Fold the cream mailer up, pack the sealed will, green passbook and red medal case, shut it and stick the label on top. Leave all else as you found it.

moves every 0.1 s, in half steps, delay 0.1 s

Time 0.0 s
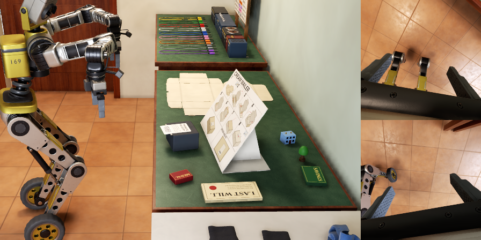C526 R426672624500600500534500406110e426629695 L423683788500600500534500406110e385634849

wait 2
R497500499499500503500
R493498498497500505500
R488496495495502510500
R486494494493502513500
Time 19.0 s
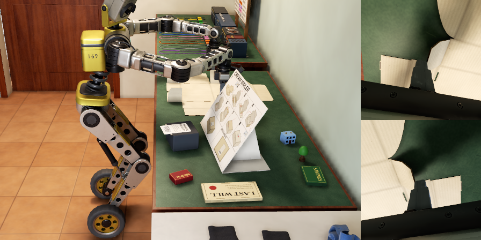C526 R558708755500600500502500400000e505660706 L556708843500600500503500400000e490650870

R498486571 L502486429
R499498573504500500500 L503502426496502500500
R500508570507500500500 L502514429493500500500
R500520563510500501500 L502528436491500501500
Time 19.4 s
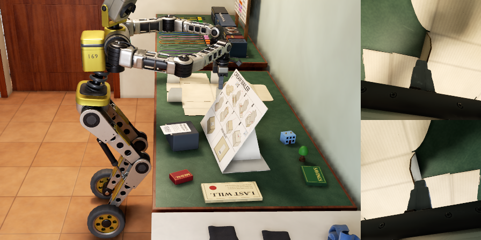C526 R557707769500600502502502400000e508660717 L556706828500600498502498400000e493650863

R500530556512500500500 L501536443490500499500
R498542540511500498500 L500542456490500499500
R498552529509500499500 L499552470490500499500
R501552513507500500500 L501552486491500501500
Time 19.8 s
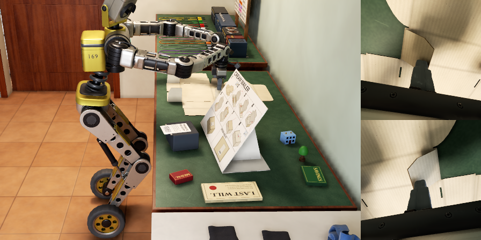C526 R557715779500600510502510400000e507664722 L556715819500600491502491400000e494656859

R501546506507500500500 L501546495493500500500
R500538500507500500500 L501538502493500500500
R500526496 L500526504
R501484497 L501486502e499486505
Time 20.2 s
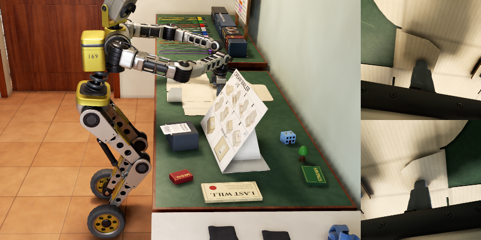C526 R557723779500599514502514401000e506668721 L557723818500599486502486401000e493661859

R499446503497500499500 L501450497504500500500
R495422503493500500500 L501426497506500499500
R486420499493500500500 L499422498507500500500
R473426490493500500500 L500424512507500500500
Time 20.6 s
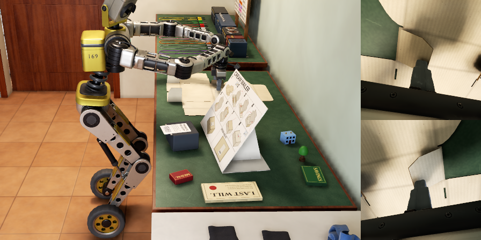C526 R556709780500599511502511401000e508662720 L557710818501599490502490401000e494654859

R465438481493500500500 L499432517507500500500
R475462485 L499458514
R491486493498500501500
L501500502
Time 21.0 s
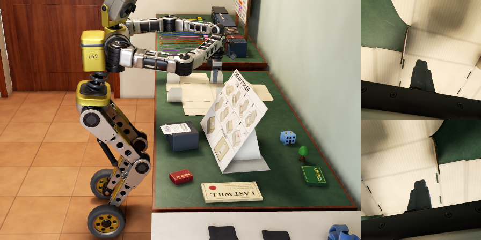C526 R551700777501600507502507400000e508658716 L557701820500600493502493400000e494649860

hold
hold
hold
R500502500
